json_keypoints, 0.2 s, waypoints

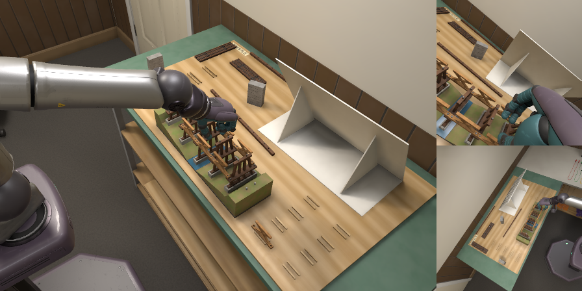R 542 -123 225, 1 3 -100, 100 5 1, 21, tips 15 29 124, 24 65 125, 6 65 125, -10 40 66, -21 39 59. Base. Camera 193 -633 861, 39 55 -74, 82 -58 0
{"arm": {"points": [540.6, -126.9, 345.0, 521.6, -123.8, 224.8, 562.4, -121.8, 225.3], "thumb": [14.8, 28.9, 124.2], "index": [23.7, 64.5, 125.4], "middle": [6.3, 64.9, 125.0], "ring": [-9.7, 40.0, 65.6], "little": [-21.5, 39.2, 59.3]}, "base": [0.0, 0.0, 0.000]}

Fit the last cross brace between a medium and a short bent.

{"arm": {"points": [536.7, -234.8, 305.0, 518.5, -232.4, 184.7, 559.1, -229.4, 185.5], "thumb": [14.8, 28.3, 124.4], "index": [23.0, 64.5, 125.4], "middle": [6.3, 65.0, 124.9], "ring": [-9.7, 40.0, 65.7], "little": [-21.3, 39.2, 59.4]}, "base": [0.5, 0.0, 0.000]}
